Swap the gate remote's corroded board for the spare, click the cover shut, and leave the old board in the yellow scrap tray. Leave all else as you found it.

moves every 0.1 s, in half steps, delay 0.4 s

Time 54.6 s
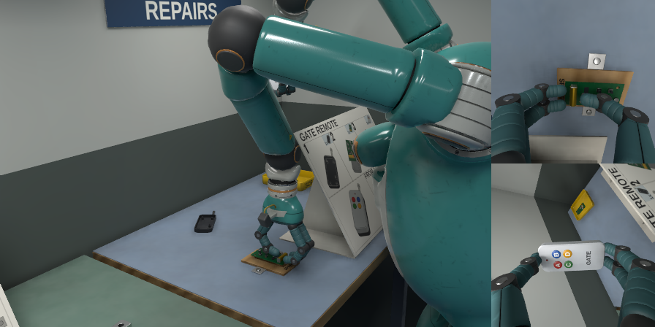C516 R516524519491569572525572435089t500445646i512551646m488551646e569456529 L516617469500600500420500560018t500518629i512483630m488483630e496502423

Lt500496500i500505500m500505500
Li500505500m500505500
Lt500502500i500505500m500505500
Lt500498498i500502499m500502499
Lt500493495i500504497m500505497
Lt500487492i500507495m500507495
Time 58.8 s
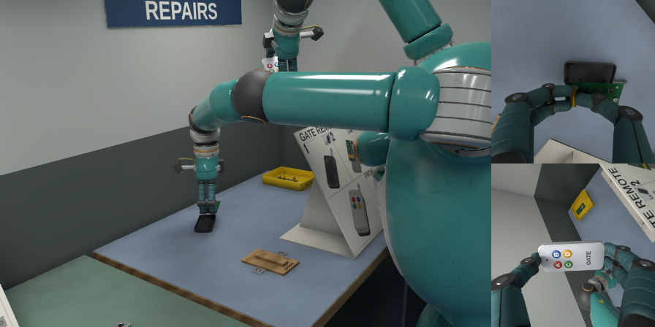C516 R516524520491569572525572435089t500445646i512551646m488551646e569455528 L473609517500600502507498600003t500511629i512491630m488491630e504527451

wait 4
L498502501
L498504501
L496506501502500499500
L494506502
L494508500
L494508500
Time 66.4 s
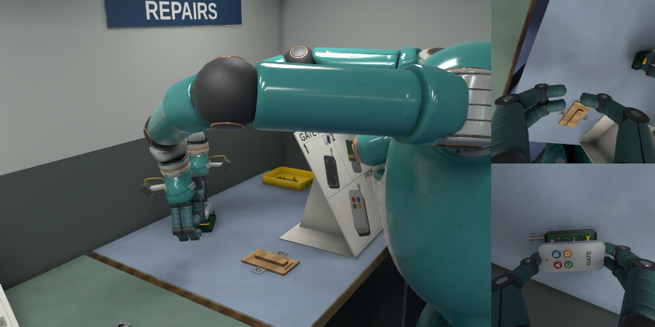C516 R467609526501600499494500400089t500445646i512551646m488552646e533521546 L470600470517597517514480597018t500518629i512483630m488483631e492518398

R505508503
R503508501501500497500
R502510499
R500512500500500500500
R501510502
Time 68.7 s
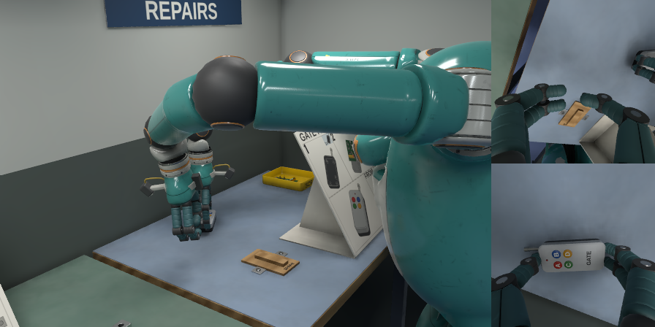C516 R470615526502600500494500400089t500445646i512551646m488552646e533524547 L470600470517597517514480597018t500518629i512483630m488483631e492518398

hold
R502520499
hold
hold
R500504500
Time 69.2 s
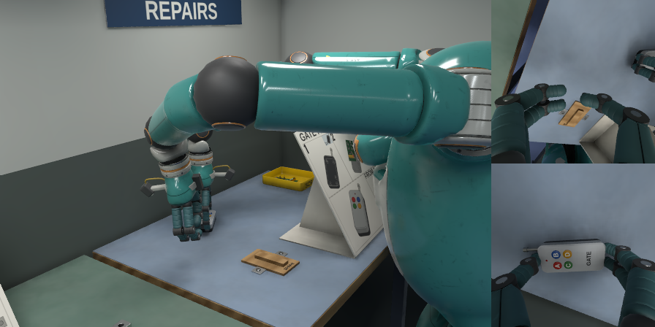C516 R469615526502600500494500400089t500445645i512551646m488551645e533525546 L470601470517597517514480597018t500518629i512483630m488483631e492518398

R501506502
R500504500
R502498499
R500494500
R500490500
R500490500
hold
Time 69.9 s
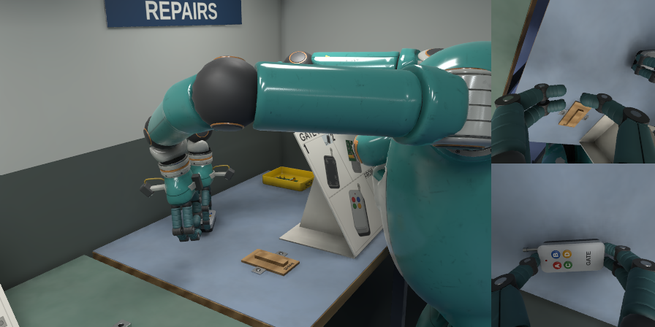C516 R469615526502600500494500400089t500444645i512551646m488551646e533525547 L470600470517597517514480597018t500518629i512483630m488483631e492518398

hold
hold
hold
R501498502
R503492503
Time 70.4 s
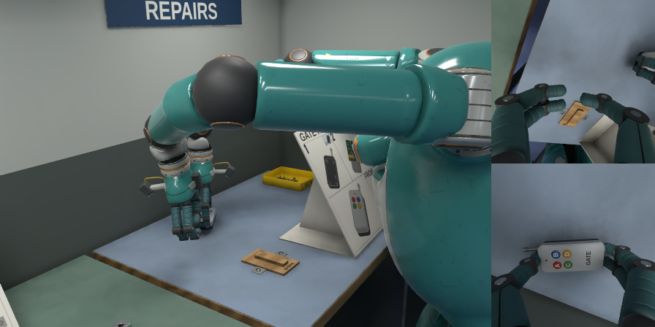C516 R470613526502600500494500400089t500444645i512551646m488551646e533523547 L470600470517597517514480597018t500518629i512483630m488483631e492518398

R508482506
R516476511500498500500
R529474518500492500500
R542474524500486500500
R556478530500476500500
R568484534500468500500
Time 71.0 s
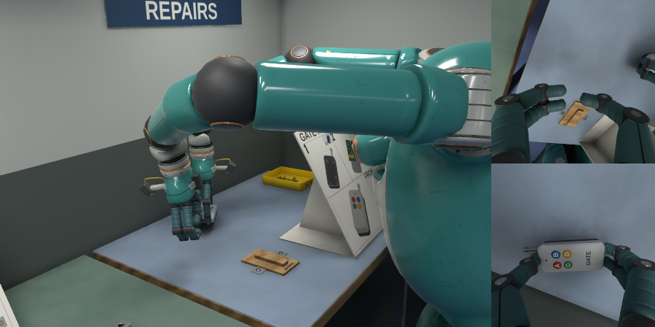C516 R471611527502600500494500400089t500444645i512551646m488551646e534521548 L469600470517597517514480597018t500518629i512483630m488483631e492518398

R578494538500462500500
R580500537500458500500
R582500538500456500500
R580500537498456501500
R577504536500460500500
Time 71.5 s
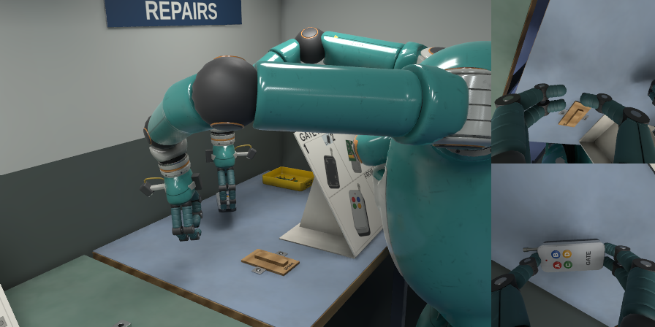C516 R485605535501600500515500401089t500444645i512551646m488551646e542510561 L470600470517597517514480597018t500518629i512483630m488483631e492518398

R571512531499466498500
R561518524499474498500
R552528519500480500500
R535530511500488500500e512504511
R523530507
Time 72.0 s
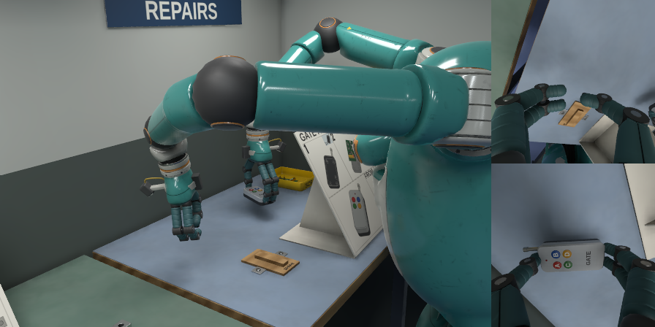C516 R507605545500600500552500415089t500444645i512551646m488551646e557504577 L470600470517597517514480597018t500518629i512483630m488483631e492518398

R511526503
R507520502
R502514499
R500508500
hold
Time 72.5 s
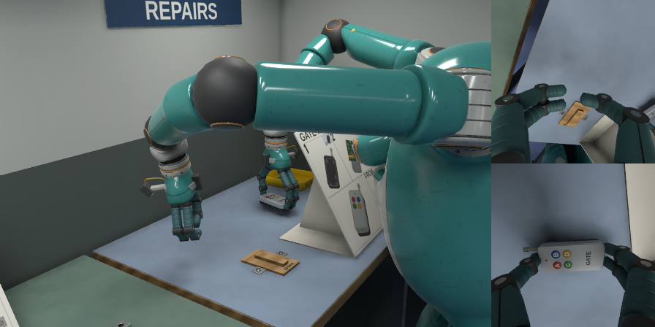C516 R518613548500600500563500422089t500444645i512551646m488551646e564506583 L470600470517597517514480597018t500518629i512483630m488483631e492518398

hold
Rt500519500i500485500m500485500
R500502500t500500501i500500501m500500501
Rt500498500i500501500m500501500
Rt500498500i500503500m500503500
R500500500t500497500i500503500m500503500
R498496501t500494500i500507500m500507500
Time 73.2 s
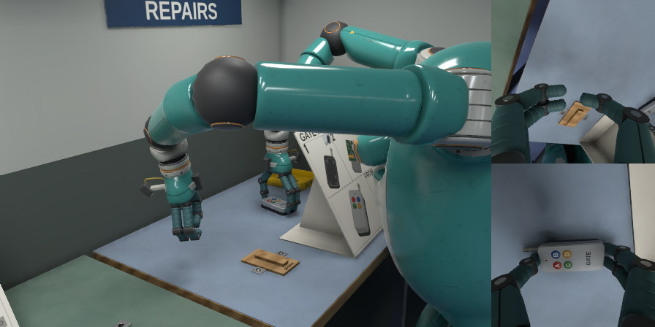C516 R518615548500600500563500422090t500444645i512551646m488551646e563507583 L470600470517597517514480597018t500518629i512483630m488483631e492518398

R498486501t500492500i500509500m500509500
R500474500t500496500
R504460494t500499500m500504500
R511450488t500502500
R518440479
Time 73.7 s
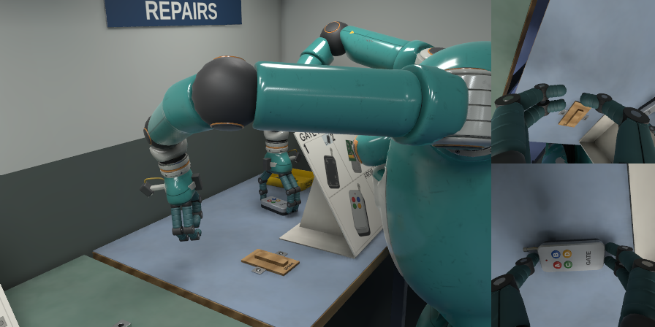C516 R518615549501600500563500422102t500438645i512557646m488557646e563507583 L470600470517597517514480597018t500518629i512483630m488483631e492518398

R524432471
R525432468e527456498
R526438470e523458494
R520454477
R512472485
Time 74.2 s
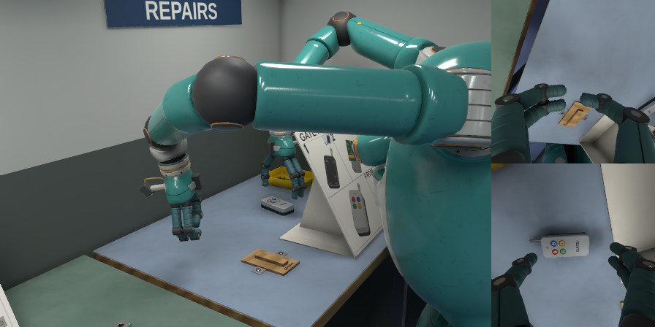C516 R521601545500600500563500422109t500436645i512562646m488563646e568501584 L470600470517597517514480597018t500518629i512483630m488483631e492518398

R504486494
hold
R500500500500498500500
hold
hold
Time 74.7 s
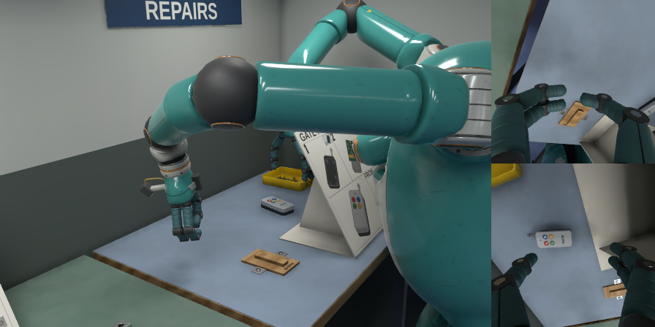C516 R526588539500600500563500422109t500436645i512563646m488563646e573492583 L470601470517597517514480597018t500518629i512483630m488483631e492518398

R500500500
hold
hold
hold
hold
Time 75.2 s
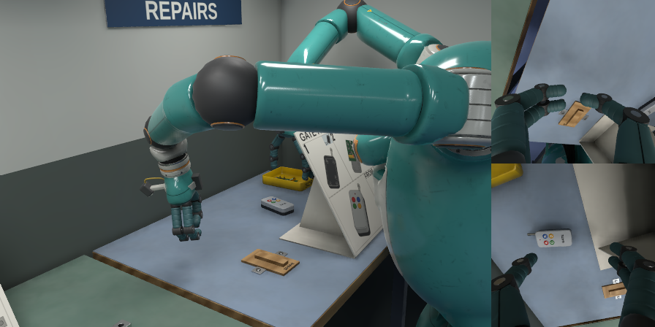C516 R526588539500600500563500422109t500436645i512563646m488563646e573492583 L470600470517597517514480597018t500518629i512483630m488483631e492518398

hold
hold
hold
hold
hold
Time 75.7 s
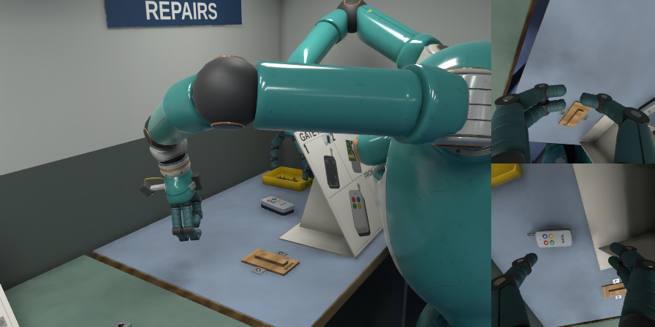C516 R526588539500600500563500422109t500436645i512563646m488563646e573492583 L470600470517597517514480597018t500518629i512483630m488483631e492518398

done
